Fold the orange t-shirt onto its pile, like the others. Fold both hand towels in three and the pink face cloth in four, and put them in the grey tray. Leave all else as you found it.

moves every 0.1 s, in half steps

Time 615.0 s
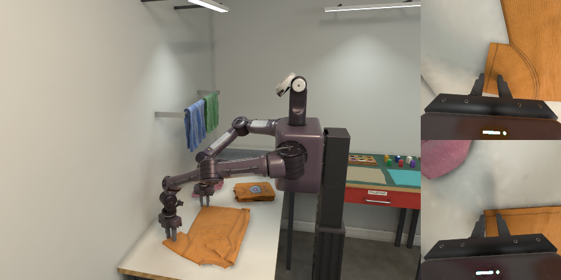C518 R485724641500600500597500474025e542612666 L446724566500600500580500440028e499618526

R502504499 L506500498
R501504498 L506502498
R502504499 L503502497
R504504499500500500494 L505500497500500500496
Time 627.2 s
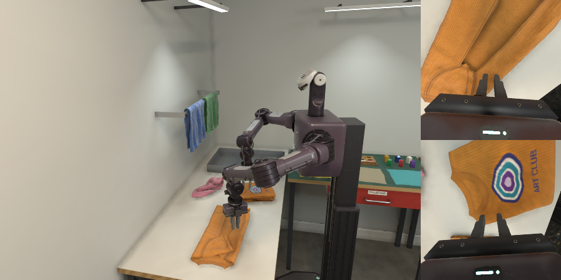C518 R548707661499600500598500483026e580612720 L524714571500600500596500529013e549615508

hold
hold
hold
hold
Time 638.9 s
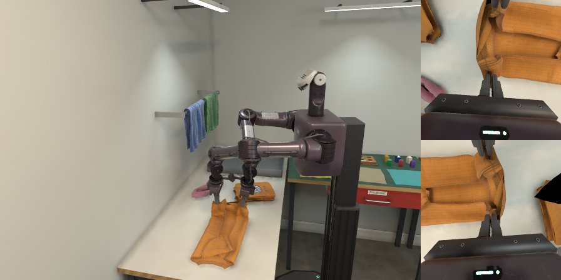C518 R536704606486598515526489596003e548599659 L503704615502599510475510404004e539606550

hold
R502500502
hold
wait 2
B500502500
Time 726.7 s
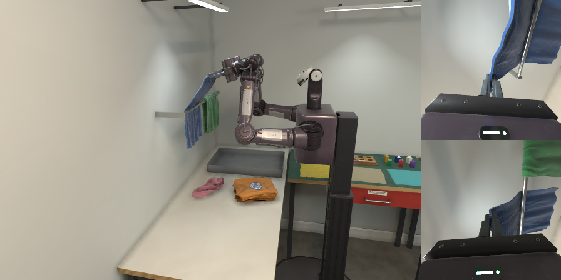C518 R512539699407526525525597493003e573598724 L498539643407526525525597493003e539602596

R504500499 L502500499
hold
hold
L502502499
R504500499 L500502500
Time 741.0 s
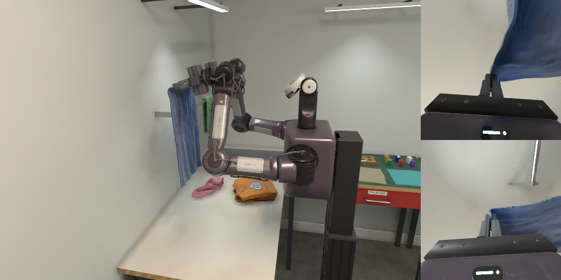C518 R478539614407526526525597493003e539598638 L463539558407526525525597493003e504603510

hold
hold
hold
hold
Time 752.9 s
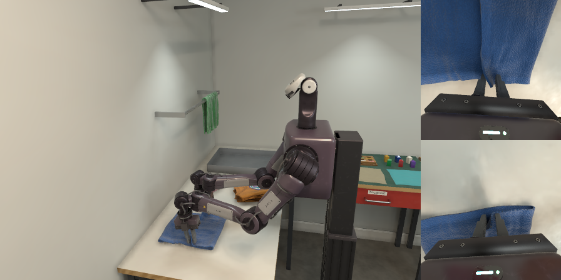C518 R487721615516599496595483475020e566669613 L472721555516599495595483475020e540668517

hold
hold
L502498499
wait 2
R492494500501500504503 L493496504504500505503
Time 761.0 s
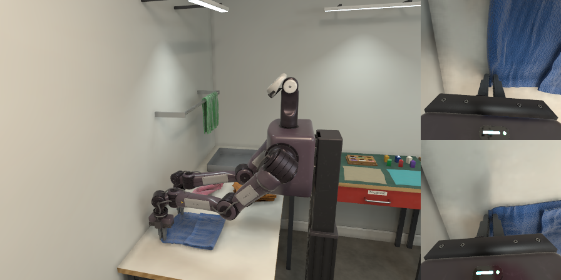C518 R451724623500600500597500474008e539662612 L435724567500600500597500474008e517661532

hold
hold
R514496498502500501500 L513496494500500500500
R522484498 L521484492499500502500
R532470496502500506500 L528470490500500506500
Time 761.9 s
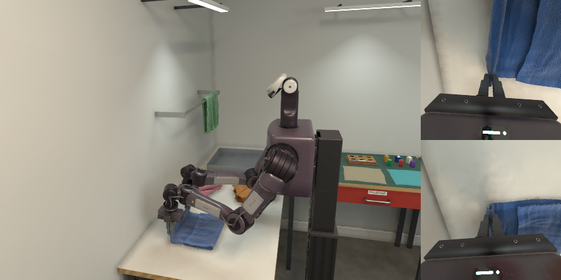C518 R463713620491600503596509475007e552671618 L447713563491600502596509474006e526671521

R541464489503500512500 L541464489503500512500
R543464489504500514500 L543464489504500514500
R544466488504500514500 L546466488504500514500
R548476487504500514500 L548476487504500514500
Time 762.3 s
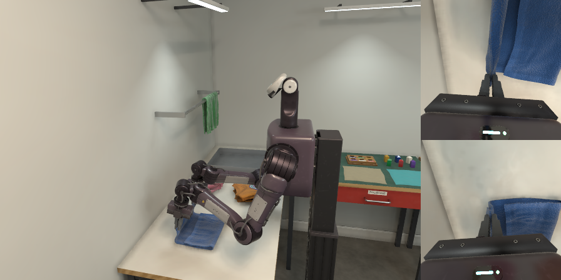C518 R472705618481598506595520475004e563676625 L456705561481598505595520475005e533676509

R550488487504500515500 L550488487504500515500
R548504487505500517500 L550504487505500517500
R546516488505500517500 L548516487503500518500
R544524488504500515500 L546524488504500515500
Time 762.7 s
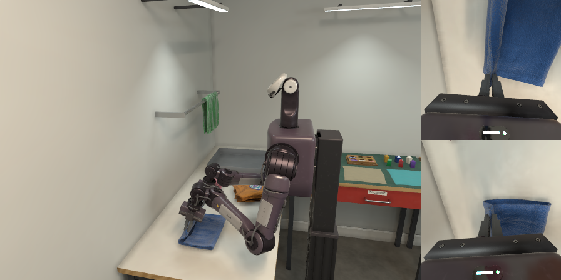C518 R482706615470595508592531476004e578679630 L466706558470595508592531476005e543679498

R543530489504500515500 L544530488504500515500
R543532491505500517500 L542532487504500515500
R543532489505500517500e574506468 L543532489505500517500e571504485
R541536489505500517500e578502450 L541534489505500517500
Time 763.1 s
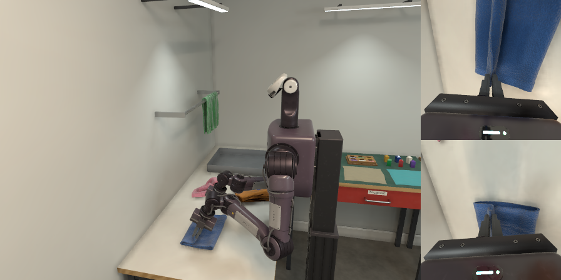C518 R491713613459590511587543477004e594680626 L475713556459590511587543477005e558680492

R537536490507500517500e583496445 L537536490503500518500
R530530494506500513500 L529530492502500514500
R519522495503500510500 L519522495503500510500
R510512497 L510512497502500506500
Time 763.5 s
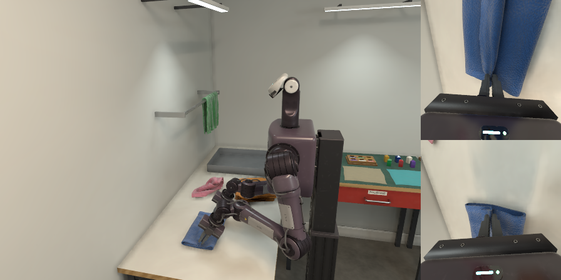C518 R497720611450585514583552478004e609679617 L482720554450586513583552478005e574679491

R504504499501500502500
hold
hold
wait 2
R506498498 L506500498
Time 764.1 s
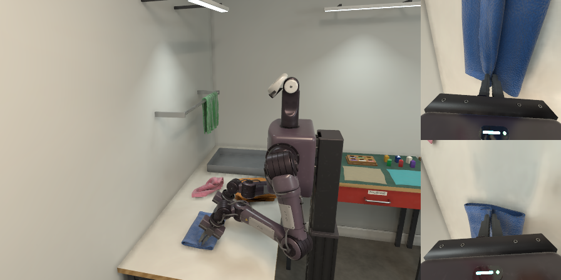C518 R498721611449585514582553478004e610679617 L482720554449585513582553478005e575679491

R508498498 L510500497
R510498497501500502500 L514498496
R509496495 L514498496502500499500
R507496496
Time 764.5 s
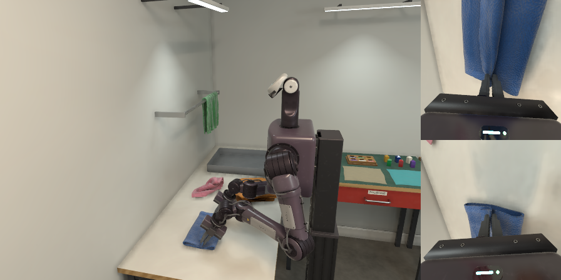C518 R499720611449585514582553478004e612678617 L484720553449585514582553478005e577678490

L504500499
hold
hold
R500498500498500501500
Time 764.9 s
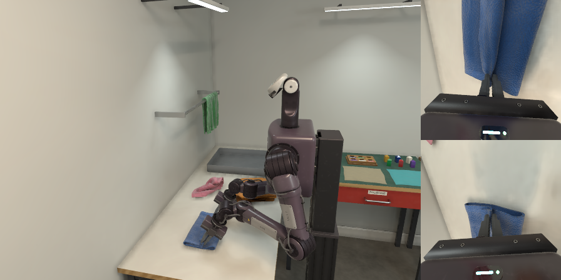C518 R499720610449585514582553478004e612678617 L484720553449585514582553478005e577678490

hold
R502500499500500500520 L502498499500500500519
hold
hold
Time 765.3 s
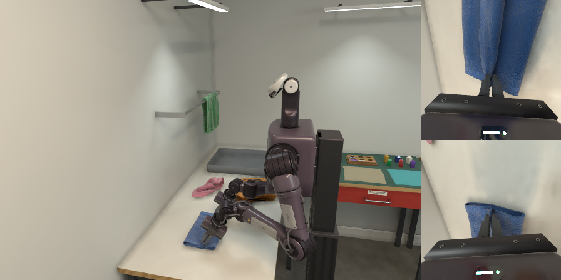C518 R499720610449585513582553478004e612678617 L484720553449585514582553478005e577678490

hold
hold
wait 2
L502500499
hold
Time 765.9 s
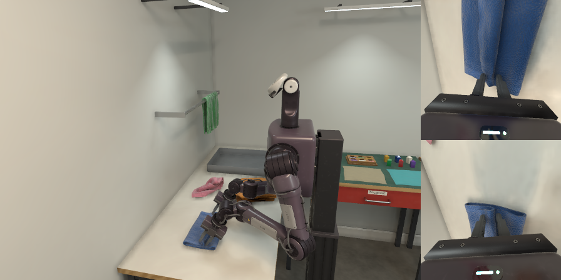C518 R499720610449585514582553478024e612678617 L484720553449585514582553478024e577678490

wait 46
R501500498
hold
hold
hold
R512496497498500494500 L512496497498500494500
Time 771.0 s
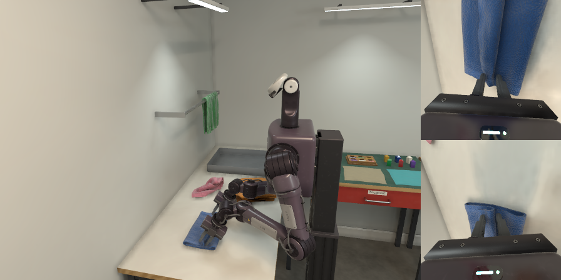C518 R499720610449585514582553478024e612678617 L484720553449585514582553478024e577678490

R522492496496500486500 L521492494494500487503
R521486494494500479500 L521486494492500479500
R514480492492500471497 L514480498493500473490
R498472494492500469500 L500474508492500469500
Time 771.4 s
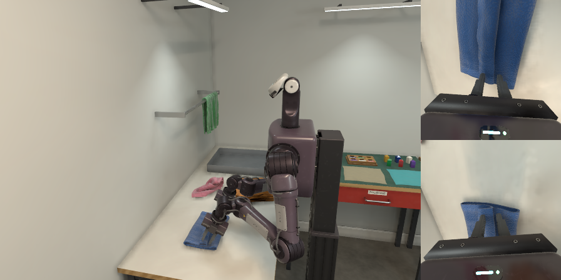C518 R503717609462592510589539476024e601679629 L488717552462592510589539476027e562679485

R482468496492500469500 L488468516491500467494
R469470494492500469500e395486532 L477468521491500467500
R463476491492500469497e406492496 L472476528492500471491
R454488491493500475500e421496469 L465488532494500477500
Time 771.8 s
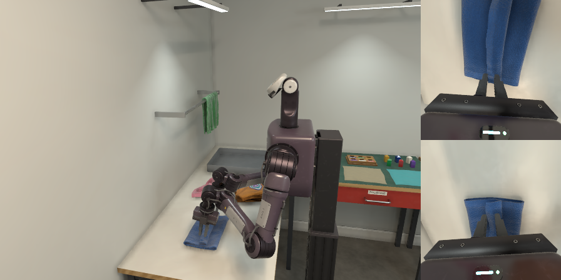C518 R498712608482598505595519475018e578677638 L484712556482598504595518475014e540677490

R448500491493500483497e434498453 L459500534495500481500
R447510494494500487500 L457510534498500486494
R447514495497500488500 L456516530499500488496
R458514497498500492500 L465514524498500492500
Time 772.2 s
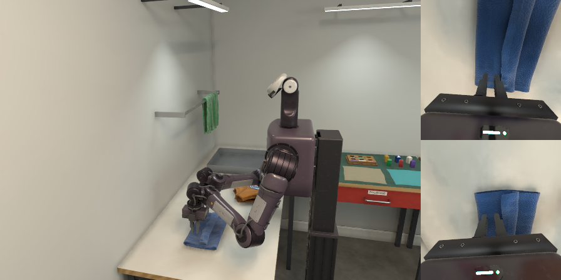C518 R485714606497600501597503474015e565676628 L474714565498600501597502474014e533676506

R472510497499500496500 L477510516499500496500
R489504499499500498500 L490504509
L501500502500500500500
R502498499
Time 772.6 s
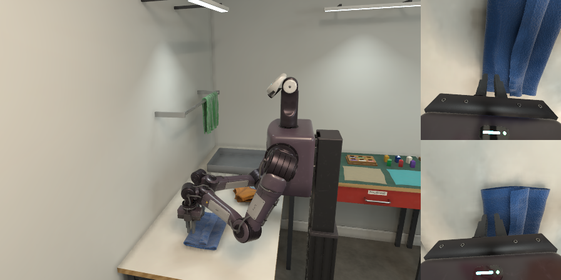C518 R481715606500600500597500474015e561675624 L470716567500600500597500474014e532675511

hold
R500500500
R504506501 L503504497
R509512502 L507512496
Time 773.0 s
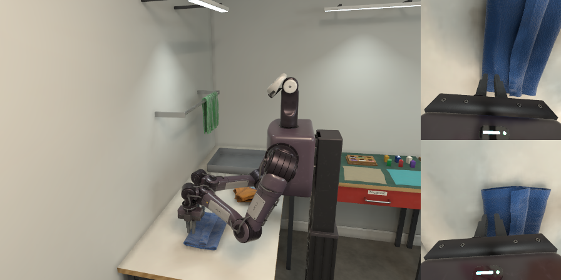C518 R481716606500600500597500474015e562675623 L470716567500600500597500474014e532675511

R515518500 L513518494
R516522500 L515522494
R514520498 L513520494
R510516499 L509516495e505502503
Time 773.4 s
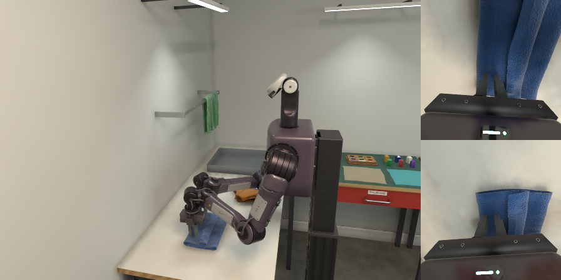C518 R483721606500600500597500474015e565677622 L473721566500600500597500474014e536677511

R506508500502500499500
R504500499502500499497
R502498499500500500496
R502498499500500500509
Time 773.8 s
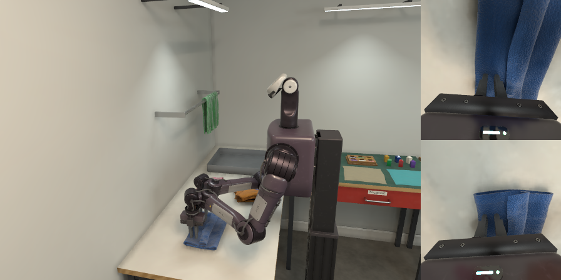C518 R484722606500600500597500474015e566677622 L473722566500600500597500474014e536677511

hold
hold
hold
hold
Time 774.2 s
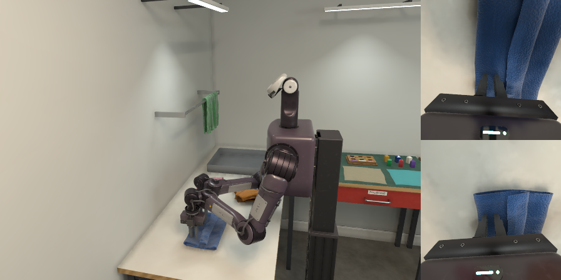C518 R484722606500600500597500474014e565677622 L473722566500600500597500474014e536677511

hold
hold
R502500499
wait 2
R502500499
hold
R502500499
R502500499
hold
R502502499
hold
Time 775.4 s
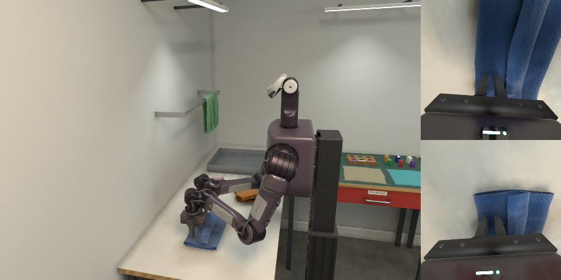C518 R484723606500600500597500474014e566677621 L473722566500600500597500474014e536677511

R504500499500500500510 L506500498500500500510
R510498499 L510500497
R514500496500500500520 L511498495500500500520
R514500496 L514498496
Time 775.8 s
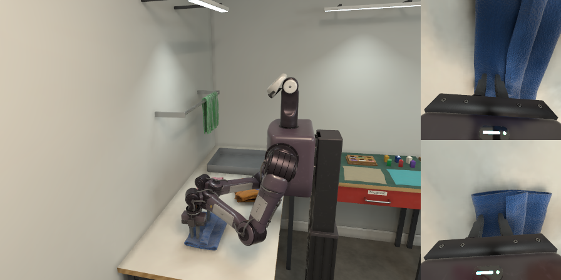C518 R486722606500600500597500474034e567677622 L475722565500600500597500474025e537677510

R514500496500500500513 L514500496500500500527
R514500496 L514500496
R514500496500500500510 L514500496500500500510
R514500496 L514500496
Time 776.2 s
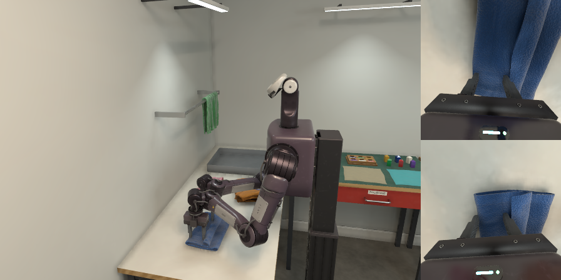C518 R488723605500600500597500474055e569678623 L477722564500600500597500474054e538678508

R514498496500500500510 L512500497501500502510
R514500496 L512500497
R514500498500500500510 L514500496500500500511
R512500499 L514500496
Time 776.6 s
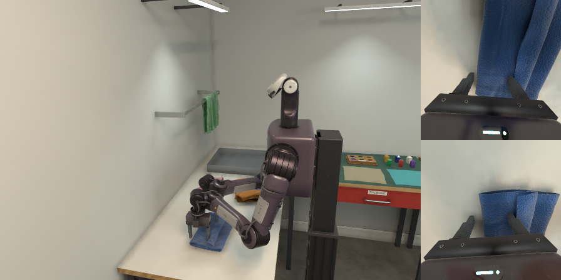C518 R491723605500600500597500474075e571678624 L480722564500600500597500474075e539678506

R512502497501500502511 L514500496500500500510
R512500497 L514500496
R514500496500500500510 L513500494500500500510
R514500496 L512500497
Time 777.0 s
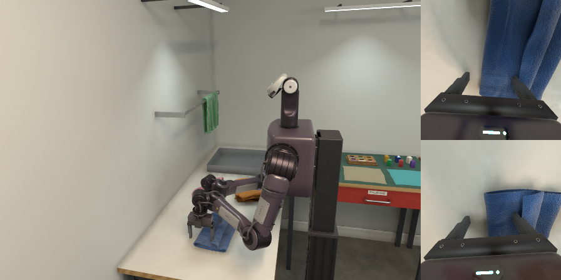C518 R493723604500600500597500474096e573679625 L482722563500600500597500474096e540679504

R514500496500500500510 L512500497500500500510
R514500496 L514500496
R510500497 L512500497
R506500498
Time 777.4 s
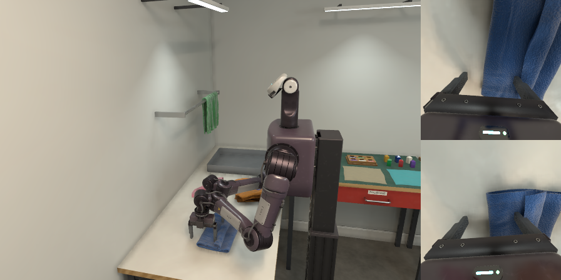C518 R495723603500600500597500474106e574679626 L484722563500600500597500474106e541679502

hold
hold
R502492499500500500496 L502492499500500500496
R504482499499500498481 L502482499499500498481
